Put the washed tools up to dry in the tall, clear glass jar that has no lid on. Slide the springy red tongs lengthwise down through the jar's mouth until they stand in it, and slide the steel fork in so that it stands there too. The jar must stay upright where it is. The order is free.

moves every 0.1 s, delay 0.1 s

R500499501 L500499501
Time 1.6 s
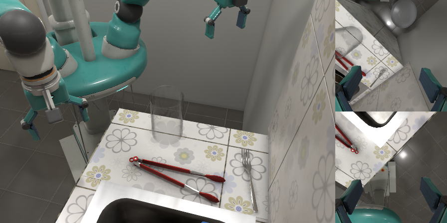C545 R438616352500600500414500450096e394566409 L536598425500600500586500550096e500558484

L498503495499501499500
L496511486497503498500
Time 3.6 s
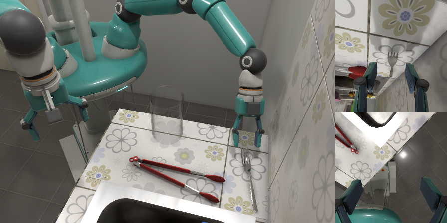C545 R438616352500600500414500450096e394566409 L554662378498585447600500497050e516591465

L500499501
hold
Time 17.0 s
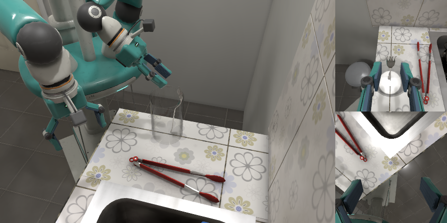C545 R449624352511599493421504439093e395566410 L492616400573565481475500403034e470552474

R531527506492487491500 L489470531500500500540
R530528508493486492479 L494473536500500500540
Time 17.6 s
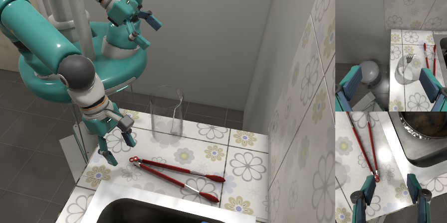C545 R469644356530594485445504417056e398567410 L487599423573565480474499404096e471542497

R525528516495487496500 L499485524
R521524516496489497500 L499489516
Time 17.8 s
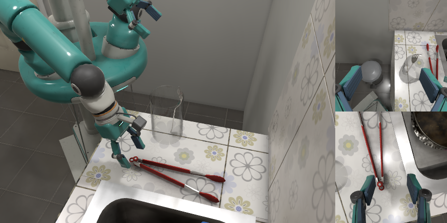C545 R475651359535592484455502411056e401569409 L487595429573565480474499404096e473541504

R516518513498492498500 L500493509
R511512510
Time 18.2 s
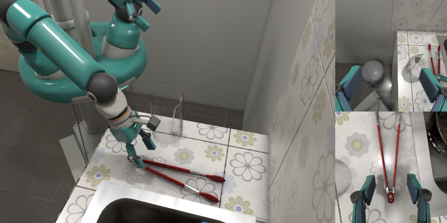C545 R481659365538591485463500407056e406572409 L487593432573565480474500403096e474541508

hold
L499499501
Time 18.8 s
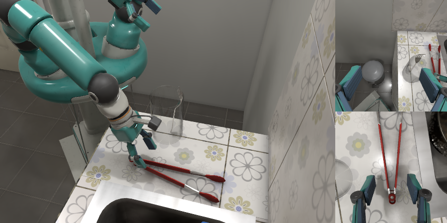C545 R481659365538591485463500407056e406572409 L487593432573565480474500403096e473541508

hold
hold
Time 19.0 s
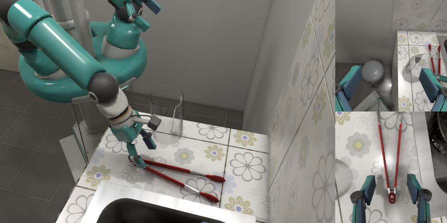C545 R481659365538591485463500407056e406572409 L487593432573565480474500403096e473541508

R500500500
R500507501
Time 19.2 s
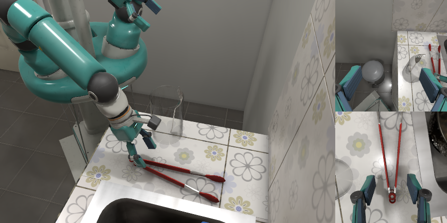C545 R481659365538591485463500407056e406572409 L487593432573565480474500403096e474541508

R500514501
R500518501
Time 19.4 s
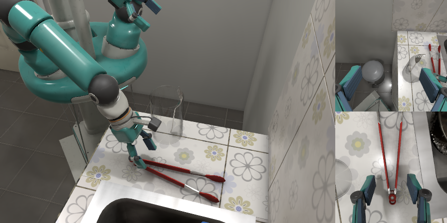C545 R481661365538591485463500407056e406573409 L487593432573565480474500403096e474541508

R500518500
R499515500
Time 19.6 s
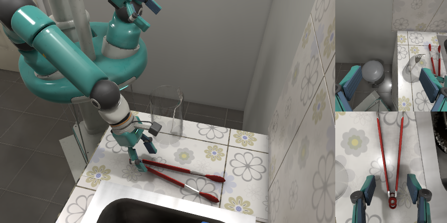C545 R481666365538591485463500407056e407574408 L487593432573565480474500403096e474541508

R499510501
R500504501
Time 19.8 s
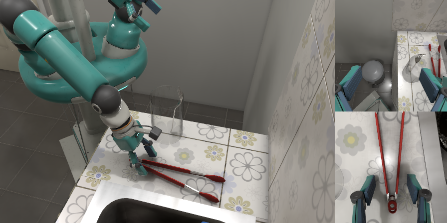C545 R481669365538591485463500407056e408576407 L487593432573565480474500403096e474541508

hold
hold
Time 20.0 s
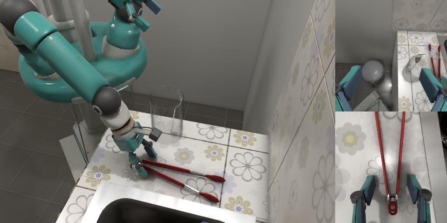C545 R481670365538591485463500407056e408577407 L487593432573565480474500403096e474541508

R499499500500500500460
R499499500500500500460
R500499501500500500460
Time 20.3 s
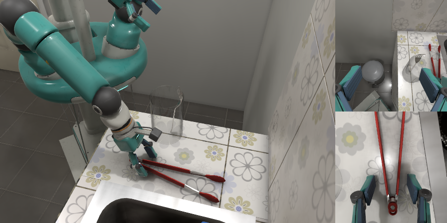C545 R481670365538591485463500407056e408577407 L487593432573565480474500403096e474541508

R500498501500500500460
R500498501500500500463
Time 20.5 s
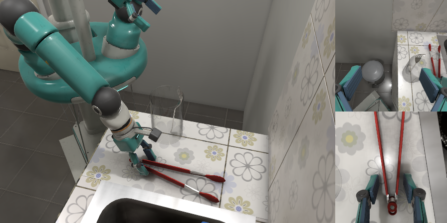C545 R481670365538591485463500407037e408577407 L487593432573565480474500403096e474541508

hold
R500499500
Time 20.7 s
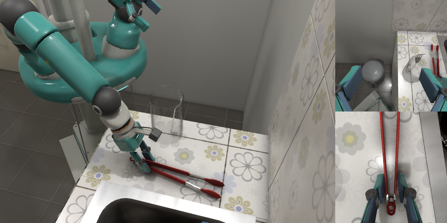C545 R481670365538591485463500407017e408577407 L487593432573565480474500403096e474541508

hold
hold
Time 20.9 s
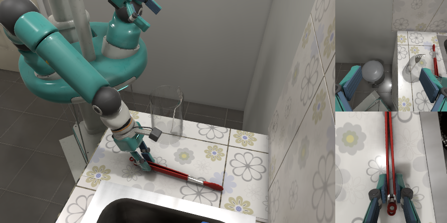C545 R481670365538591485463500407014e408577407 L487593432573565480474500403096e474541508

hold
R498487501500501500500
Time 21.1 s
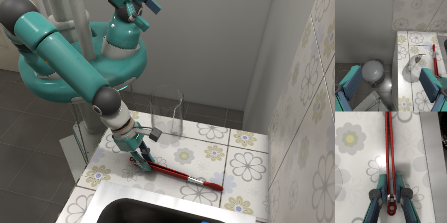C545 R481670365538591485463500407014e408577407 L487593432573565480474500403096e474541508

R496473502502503500500
R494460504505507499500
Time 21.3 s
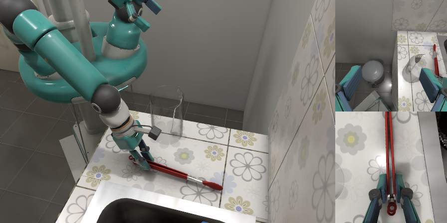C545 R481666365537592486462501407014e408576407 L487593432573565480474500403096e473541508

R493453506509510498500
R494452508512512498500
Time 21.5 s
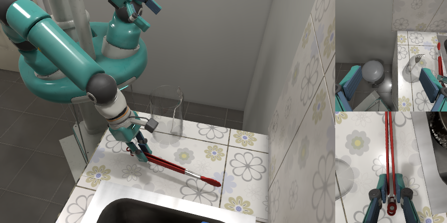C545 R479657366537592488456506410014e405572409 L487593432573565480474500403096e474541508

R496455509513513498500
R497459509512513498500
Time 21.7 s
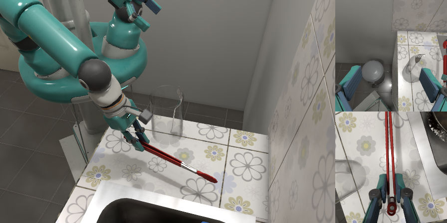C545 R478647368537593493448515416014e402568411 L487593432573565480474500403096e474541508

R498461509512512498500
R498462509513512498500
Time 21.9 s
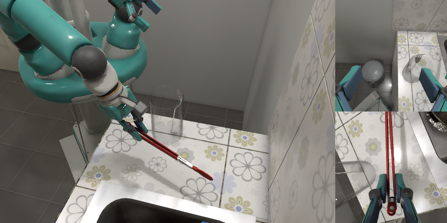C545 R477639370538593498440523423014e401565413 L487593432573565480474500403096e474541508

R499464510513512498500
R500466510513512498500
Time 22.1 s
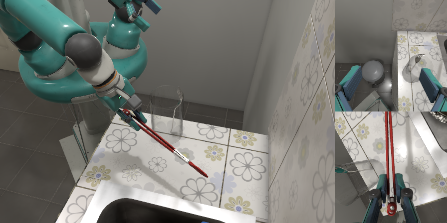C545 R477630372539592504433531432014e399564414 L487593432573565480474500403096e474541508

R500468510513512498500
R500469510513512498500
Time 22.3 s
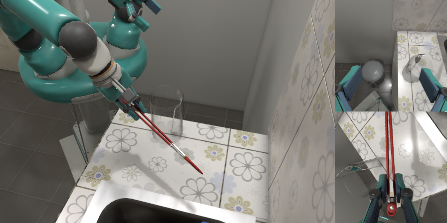C545 R477623374541591509428538443014e399562415 L487593432573565480474500403096e474541508

R500470510513511498500
R501471511514511498500
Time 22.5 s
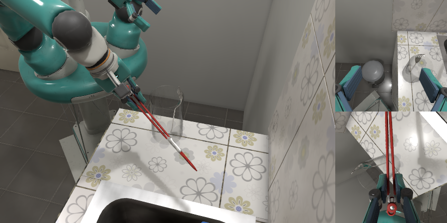C545 R477617377543589515423544454014e398562415 L487593432573565480474500403096e474541508

R502472511514512498500
R502473511514511498500
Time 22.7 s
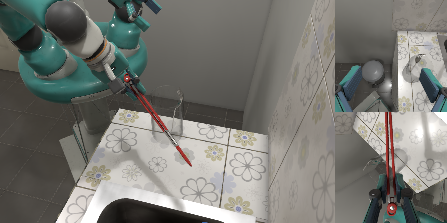C545 R477611379545587521420550466014e398562416 L487593432573565480474500403096e474541508

R502473511514511498500
R502475511514511499500
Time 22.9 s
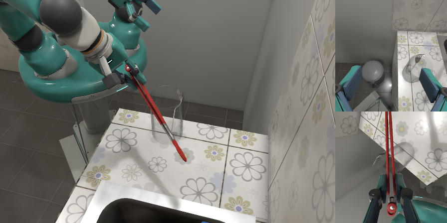C545 R478605381548584526418554479014e398561416 L487593432573565480474500403096e474541508

R503476511514511499500
R503476511514510499500
